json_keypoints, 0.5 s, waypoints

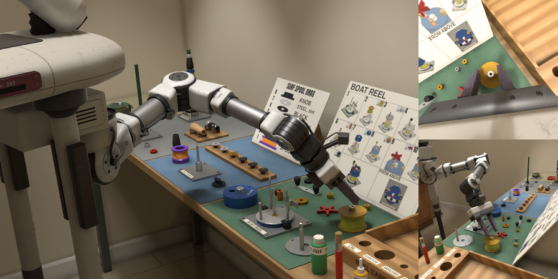R 747 -333 87, 53 -35 -77, -56 -83 -1, 39. Camera -443 -1269 744, 60 74 -31, 76 -65 -8
{"arm": {"points": [683.1, -290.6, 179.6, 763.1, -308.5, 87.2, 730.4, -357.2, 86.9]}}

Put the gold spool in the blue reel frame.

{"arm": {"points": [683.5, -294.1, 153.1, 764.0, -311.1, 60.9, 731.9, -360.2, 60.6]}}
